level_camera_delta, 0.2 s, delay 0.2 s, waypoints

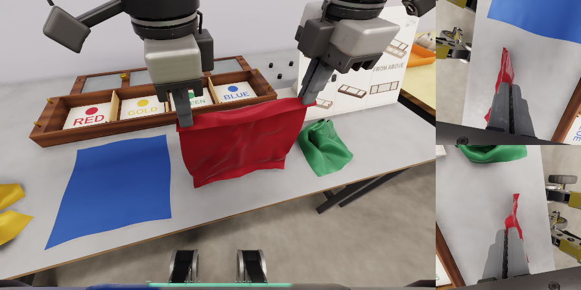R 160 186 257, 0 100 0, 26 0 -97, 2. L -52 185 200, 0 100 0, -25 0 97, 2. Base. Head 0 52. Camera 413, 0 79 62, 100 0 0

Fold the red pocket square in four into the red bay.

R491517530500501500498 L491518531500500500498 B500500500 E501500
